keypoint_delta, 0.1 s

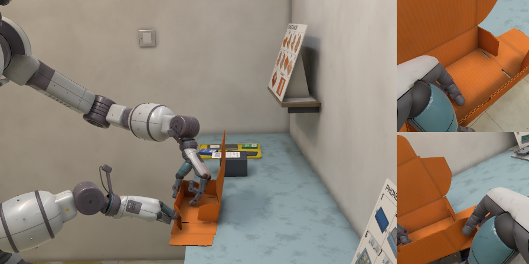R -127 584 1306, 39 57 72, 88 0 -48, 35, tips 21 19 153, 21 95 154, 9 54 93. L -64 597 1473, -43 87 -24, -86 -31 41, 27, tips 21 -24 154, 23 -88 154, 9 -54 92. Base. Camera 1388, -1 24 97, 100 3 0

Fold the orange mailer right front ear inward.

R529502516488500503498500503t500500500i499502500m500500500 L498512500500498501491497505t500497500i499497501m500500500 B500500500
